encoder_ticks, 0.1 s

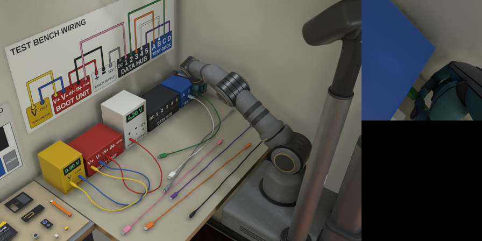R joints -3 53 -37 66 -5 54 76, 570 -250 36, 4 4 -100, 0 -100 -4, 0, tips 14 33 90, 16 45 92, 6 37 53. Torso joints 502. Base. Camera -228 942 995, 48 -64 -61, -79 -61 2
2009,2656,1632,2799,1997,2659,2914,0,14,33,90,16,45,92,6,37,53,502,0,0,2048

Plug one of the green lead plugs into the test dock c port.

2015,2677,1634,2760,2002,2683,2924,0,19,55,74,21,25,74,6,37,53,502,0,0,2048
